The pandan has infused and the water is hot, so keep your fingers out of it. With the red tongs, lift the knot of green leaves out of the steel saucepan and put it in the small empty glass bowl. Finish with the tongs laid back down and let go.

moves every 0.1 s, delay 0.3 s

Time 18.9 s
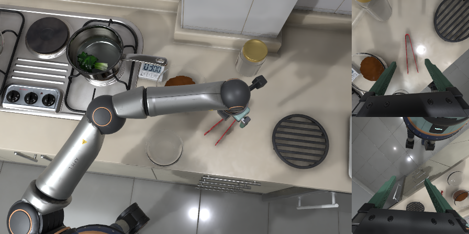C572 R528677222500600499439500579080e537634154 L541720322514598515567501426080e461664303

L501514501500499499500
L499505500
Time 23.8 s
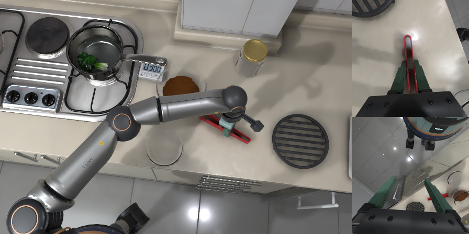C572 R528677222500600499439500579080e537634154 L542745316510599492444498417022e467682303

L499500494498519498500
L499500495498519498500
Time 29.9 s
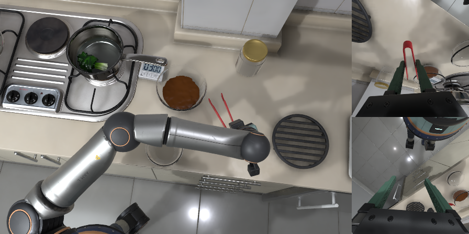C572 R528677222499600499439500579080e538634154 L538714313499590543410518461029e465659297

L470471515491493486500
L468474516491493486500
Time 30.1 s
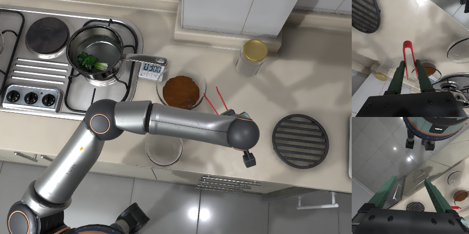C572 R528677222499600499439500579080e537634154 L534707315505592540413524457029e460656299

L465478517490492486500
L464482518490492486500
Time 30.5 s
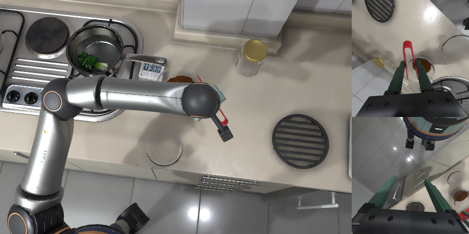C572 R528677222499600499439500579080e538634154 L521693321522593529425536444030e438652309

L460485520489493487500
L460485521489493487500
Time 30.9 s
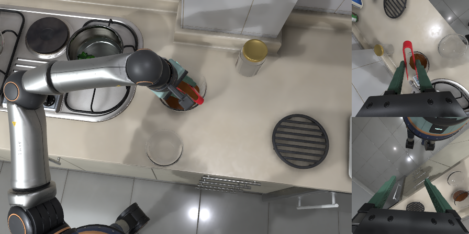C572 R528677222499600499439500579080e538634154 L505686329539590518441540430030e415659316

L458487522488493488500
L457488523488493488500
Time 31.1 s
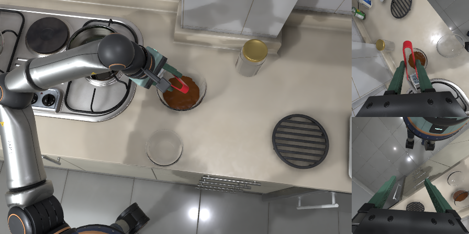C572 R528677222499600499439500579080e538634154 L496683334547587513448540424030e405664316

L456490524487494489500
L455492525487495489500
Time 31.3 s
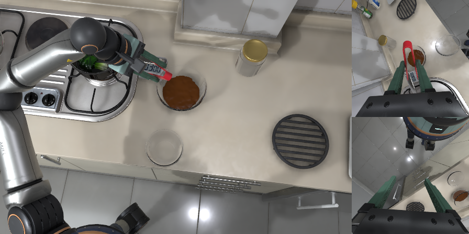C572 R528677222500600499439500579080e537634154 L487680339555583507456536418030e397669316

L454496525487495490500
L454500524488495491500
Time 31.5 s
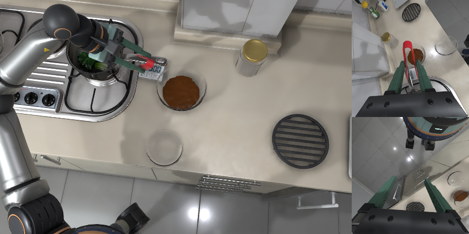C572 R528677222499600499439500579080e537634154 L478678344562578503464532412030e390674315

L455508523489496492500
L460514519492497494500
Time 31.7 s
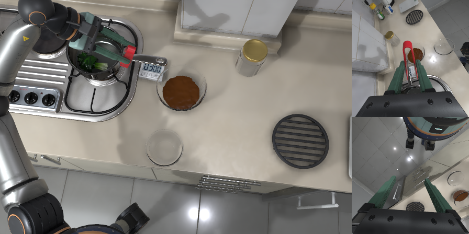C572 R528677222499600499439500579080e537634154 L468676349568573498470526408030e386678314

L469516514495498496500
L479515509497499498500
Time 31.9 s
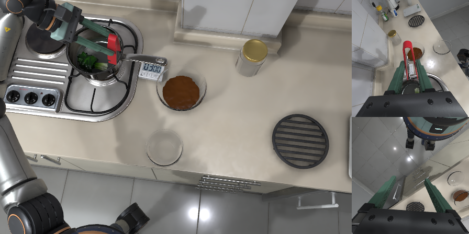C572 R528677222500600499439500579080e537634154 L458676354574567494475518405029e382681312

L489509505
L496503502
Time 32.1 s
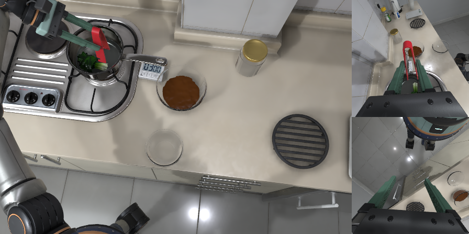C572 R528677222500600499439500579080e537634154 L449679358577563491478513403030e380684311

L500500500
hold
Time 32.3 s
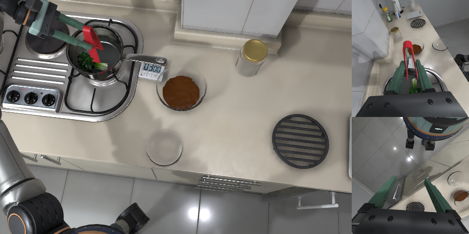C572 R528677222500600499439500579080e537634154 L444682360579561490479511403030e378685310

hold
L497510501499500498500
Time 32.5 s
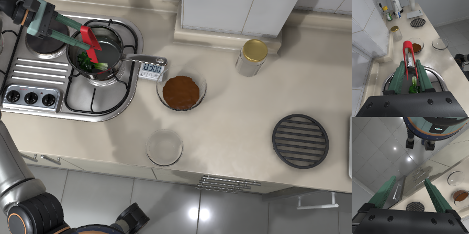C572 R528677222500600499439500579080e537634154 L443683361578561490479511403030e378685310

L495520502499500496500
L494526503499501495500
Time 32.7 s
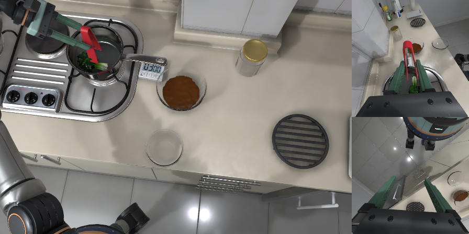C572 R528677222500600499439500579080e537634154 L443683361578561490479511403030e378685310

L495526502499501495500
L496524502
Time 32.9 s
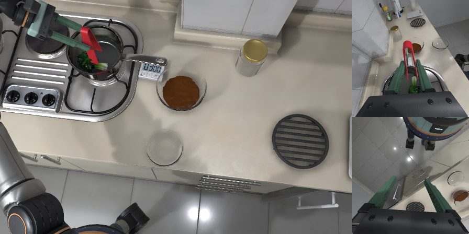C572 R528678222500600499439500579080e537634154 L442686361579560489479511403030e377686310

L498522503
L499520503
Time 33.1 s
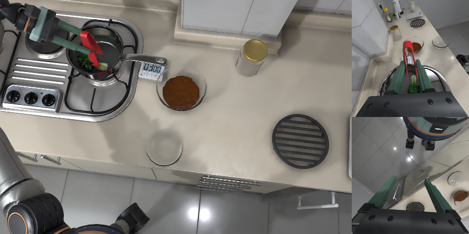C572 R528677222500600499439500579080e537634154 L441693362582556488478511403030e373690307

L500517502
L500512501
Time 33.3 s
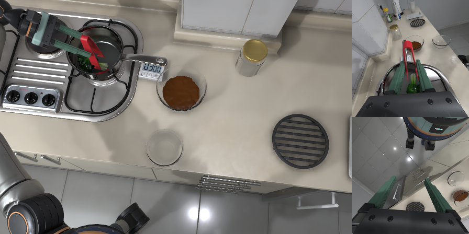C572 R528677222500600499439500579080e537634154 L440696362583555488478511403030e372691306

L500506501
L500502500
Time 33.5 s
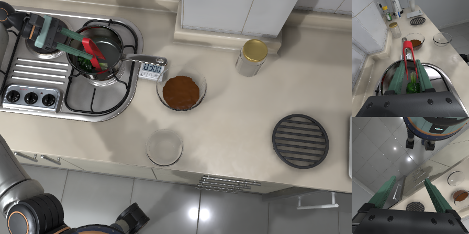C572 R528677222500600499439500579080e537634154 L440702363582555488478511403030e371692305

hold
hold
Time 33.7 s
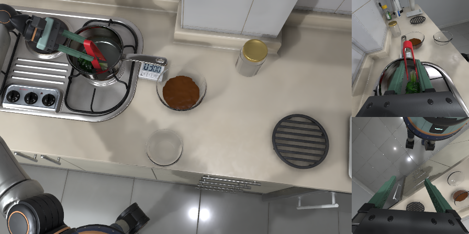C572 R528677222500600499439500579080e537634154 L440703363582555488478511403030e371692305

L500500500500500499490
L500500500500500499490
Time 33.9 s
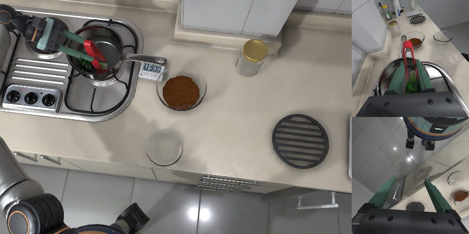C572 R528677222500600499439500579080e537634154 L440703363582555488478511403030e371692305

L499500500500500500490
L500500500500500500490
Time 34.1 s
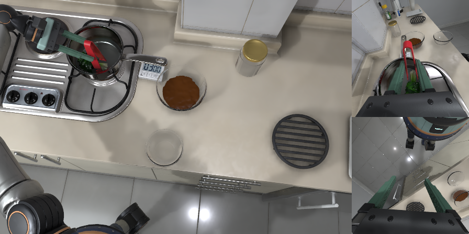C572 R528677222500600499439500579080e538634154 L440703363582555488478511403030e371692305

L500500500500500500490
L500500500500500500490
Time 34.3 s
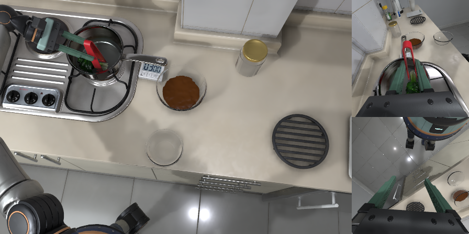C572 R528677222500600499439500579080e538634154 L440703363583555488478511403026e371692305

hold
hold
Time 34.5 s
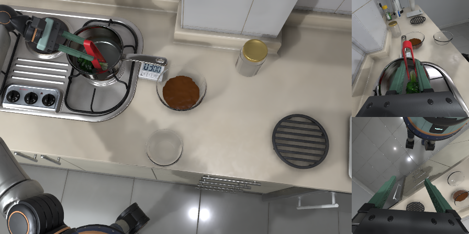C572 R528677222500600499439500579080e538634154 L440703363583555488478511403026e371692305

L500490500
L500478500
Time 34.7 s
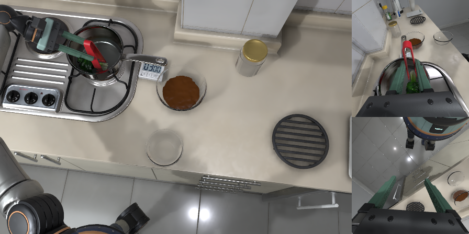C572 R528677222500600499439500579080e537634154 L440703363583555488478511403026e371692305

L501467501
L502461500
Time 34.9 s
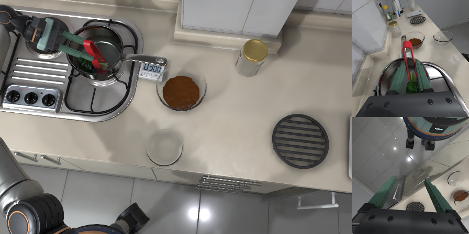C572 R528677222500600499439500579080e537634154 L440703363583555488479511403026e371692305

L505456496500501500500
L510457489499503500500
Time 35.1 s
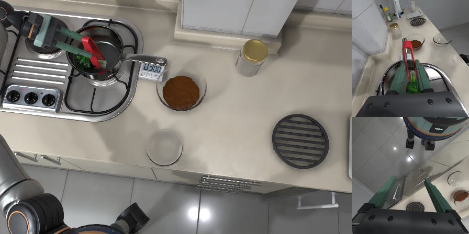C572 R528677222500600499439500579080e537634154 L440697363583555488479511403025e372691306

L520470476498505499500
L529486464496507498500
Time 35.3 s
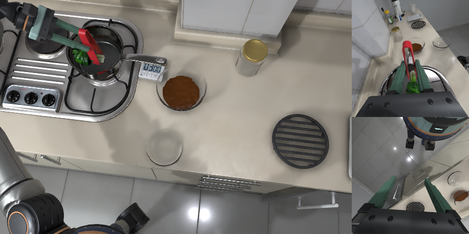C572 R528677222500600499439500579080e537634154 L441688363583555488479511403025e375689308

L533495457495509497500
L534498456495509497500
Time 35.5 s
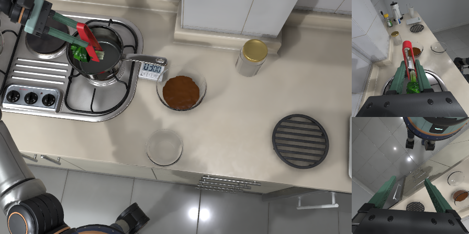C572 R528677222500600499439500579080e537634154 L444679360582555485476510403025e378685310

L534500456496509497500
L533502456496509497500
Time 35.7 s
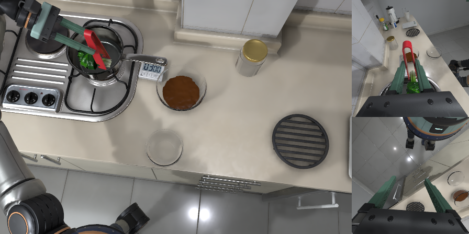C572 R528677222500600499439500579080e537634154 L450677351582553479471507405025e378686310

L533505457495509497500
L533506457495508496500
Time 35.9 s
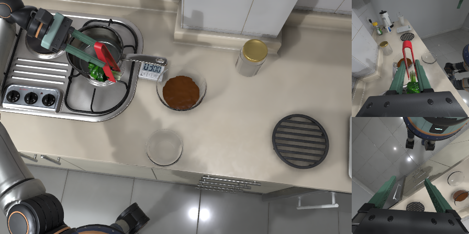C572 R528677222500600499439500579080e537634154 L458677342582551472465505406025e377687309

L533507457495508496500
L533508458495508496500
